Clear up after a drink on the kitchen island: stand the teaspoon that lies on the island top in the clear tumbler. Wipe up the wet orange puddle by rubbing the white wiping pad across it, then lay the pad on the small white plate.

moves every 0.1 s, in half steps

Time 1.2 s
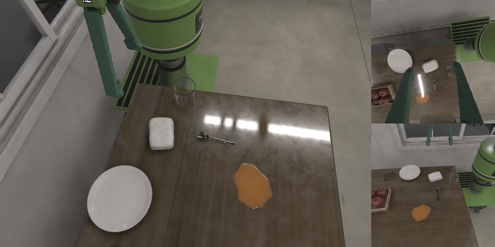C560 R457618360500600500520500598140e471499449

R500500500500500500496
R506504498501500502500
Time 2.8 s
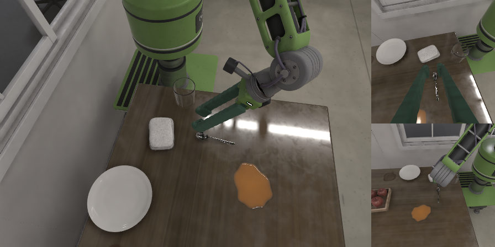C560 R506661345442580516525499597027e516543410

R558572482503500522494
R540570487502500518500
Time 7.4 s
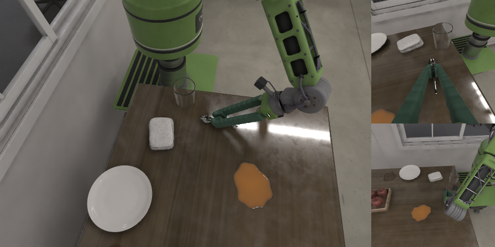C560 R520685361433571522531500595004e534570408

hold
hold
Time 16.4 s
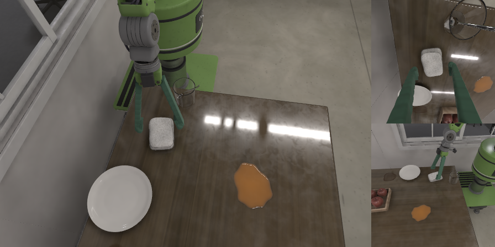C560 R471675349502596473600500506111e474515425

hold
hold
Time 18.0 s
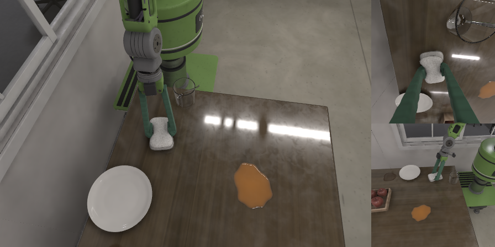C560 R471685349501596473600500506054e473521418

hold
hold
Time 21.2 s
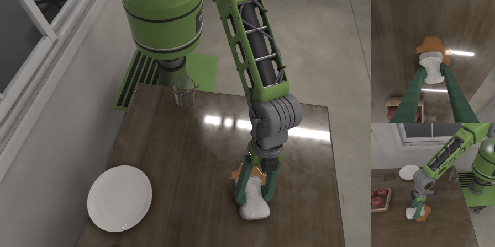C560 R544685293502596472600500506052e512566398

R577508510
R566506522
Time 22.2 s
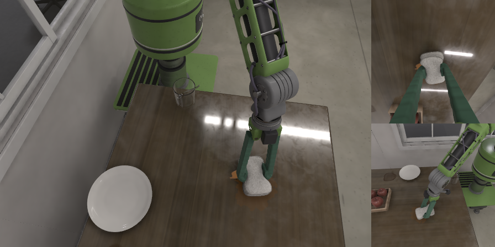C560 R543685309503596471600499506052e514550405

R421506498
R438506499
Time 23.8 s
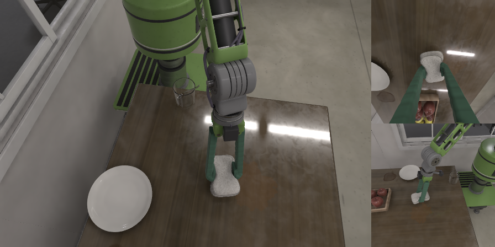C560 R518673306502596472600500506051e500539407

R398498485
R397500484
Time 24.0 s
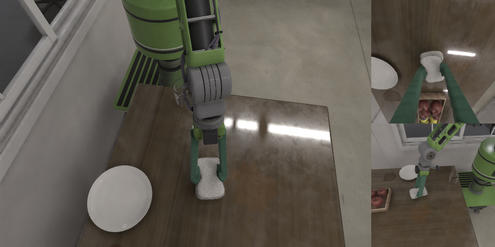C560 R506673305502596472600499506051e494538406

R395500482
R395500482
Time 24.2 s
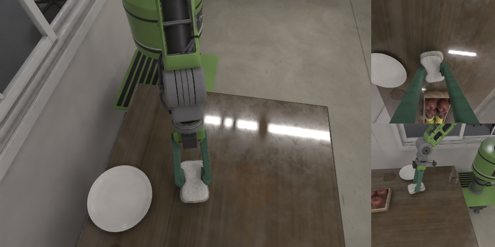C560 R498673303502596472600499506051e488538405

R395500485
R395500485
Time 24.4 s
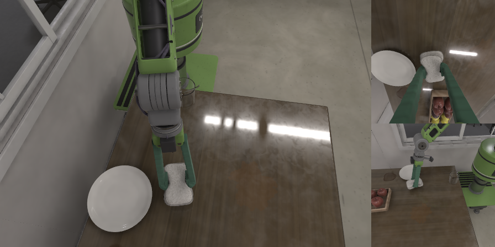C560 R484673301502596473600499506051e482539404

R397500484499502503500
R397500484
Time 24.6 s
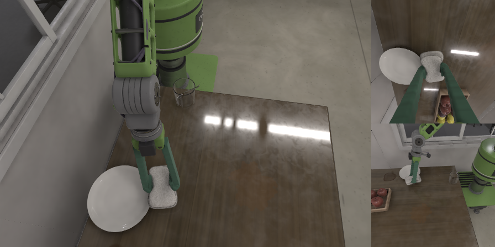C560 R472673299502596473600500506051e476541403

R395498482
R397500484
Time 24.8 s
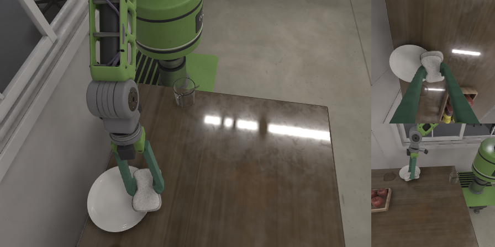C560 R461673297502596473600500506051e470543402

R401506483
R410512486
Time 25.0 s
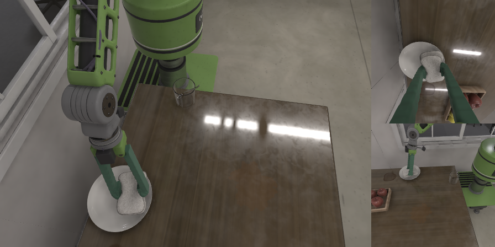C560 R450674295502596473600500506051e464546401

R430524490
R451534492
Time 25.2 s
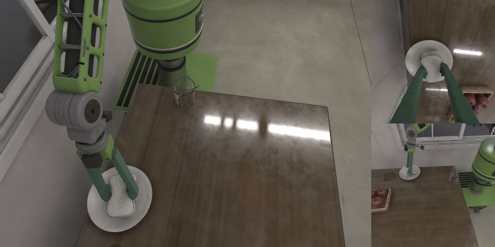C560 R443677294502596473600500506051e460550400

R472538495
R491534497
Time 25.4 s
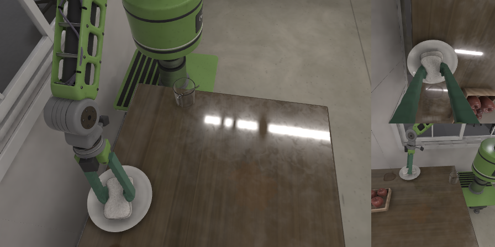C560 R441681294502596473600500506051e458554399

R497524499
R500512500
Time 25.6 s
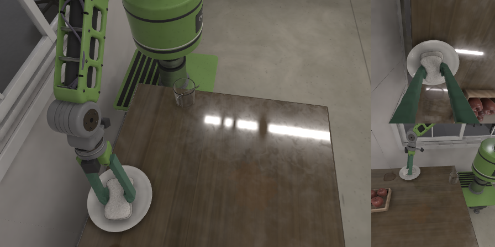C560 R441682294501596472600500506052e458555398

hold
R500506500
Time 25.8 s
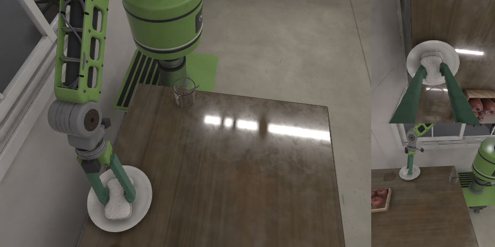C560 R441683294501596472600500506052e458555398

hold
hold
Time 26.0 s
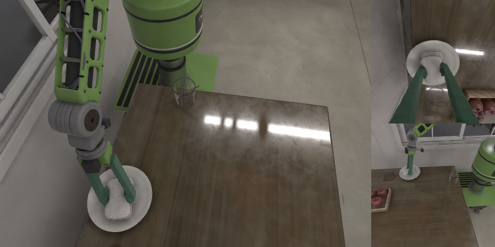C560 R441683294501596472600500506052e458555398

R500502500502500499540
R500500500502500499540
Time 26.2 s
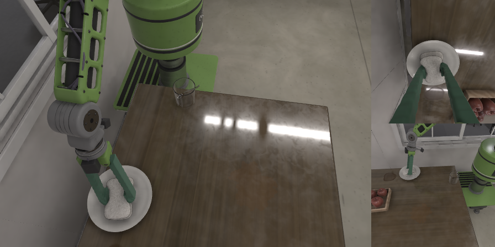C560 R441683294501596472600500506052e458556398

R500502500500500500540
R501502502500500500540
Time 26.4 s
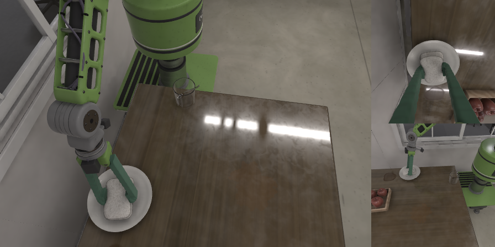C560 R441683294501596473600500506067e458556398

R501500502500500500540
hold
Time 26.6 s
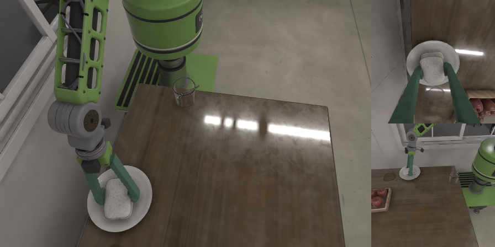C560 R441683294501596473600500506081e458555398

hold
R500498500
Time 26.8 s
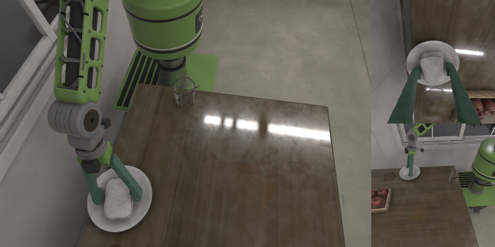C560 R441683294501596473600500506094e458555398

R500492500
R500482500
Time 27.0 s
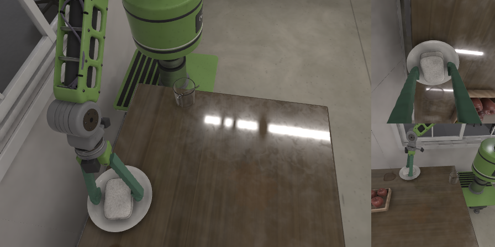C560 R441682294501596472600500506104e458555399

R500466500
R501450502
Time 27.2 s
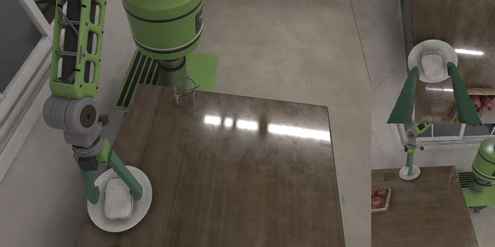C560 R441677294501596472600500506104e458553399

R502432506
R502420511
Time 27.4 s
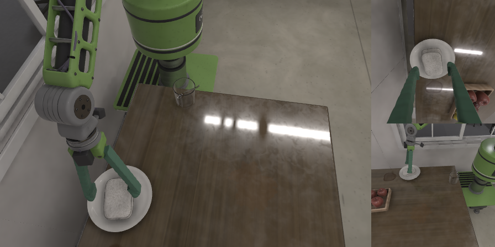C560 R441669295501596472600500506104e458548401

R502422513
R502432513
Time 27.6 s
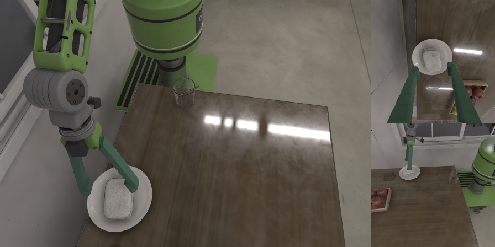C560 R441661296501596472600500506104e459543404

R502452511
R502470506
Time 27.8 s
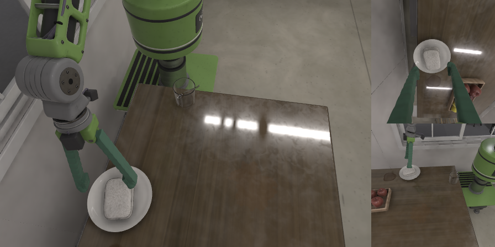C560 R442656297501596472600500506104e459539406

R501488504
hold
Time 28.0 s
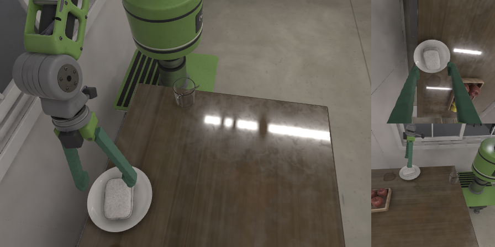C560 R442656298501596472600500506104e460538407

R500500500
hold
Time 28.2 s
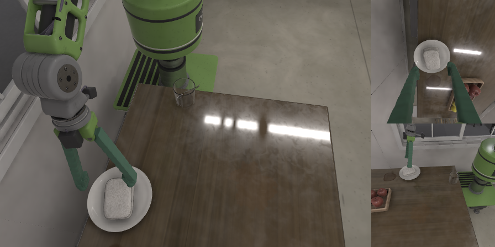C560 R442655298501596473600500506104e460538407

hold
hold
